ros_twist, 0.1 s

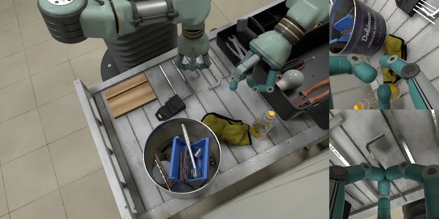R 466 70 30, 0 0 -100, -87 -49 0, 1, tips 0 -8 133, 9 5 133, -6 3 133. L 642 92 136, 9 -77 -63, -93 16 -33, 10, tips 0 0 147, 16 -10 108, -16 -9 108. Base. Camera 858 -147 643, -43 9 -90, 44 89 -12

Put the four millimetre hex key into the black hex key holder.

right_twist: {linear: {x: 0.000, y: 0.000, z: 0.000}, angular: {x: 0.00, y: 0.00, z: 0.00}}
right_gripper: {position: 0.000}
right_thumb: {thumb_x: 0.000, thumb_y: 0.000, thumb_z: 0.000}
right_index: {index_x: 0.000, index_y: 0.000, index_z: 0.000}
right_middle: {middle_x: 0.000, middle_y: 0.000, middle_z: 0.000}
left_twist: {linear: {x: 0.000, y: 0.000, z: 0.000}, angular: {x: 0.00, y: 0.00, z: 0.00}}
left_gripper: {position: 0.010}
left_thumb: {thumb_x: 0.000, thumb_y: 0.000, thumb_z: 0.000}
left_index: {index_x: 0.000, index_y: 0.000, index_z: 0.000}
left_middle: {middle_x: 0.000, middle_y: 0.000, middle_z: 0.000}
cmd_vel: {linear: {x: 0.000, y: 0.000}, angular: {z: 0.00}}
